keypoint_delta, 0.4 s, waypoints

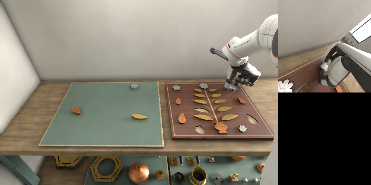R 466 583 705, -2 100 0, 87 2 50, 20, tips 24 36 156, 24 92 157, 9 64 89, -14 60 80, -31 59 73. Base. Camera 605, -2 65 76, 100 4 0

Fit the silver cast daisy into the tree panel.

R495489501494499497508500505t499496500i499507499m500499508r500497504l500498503 B500500500
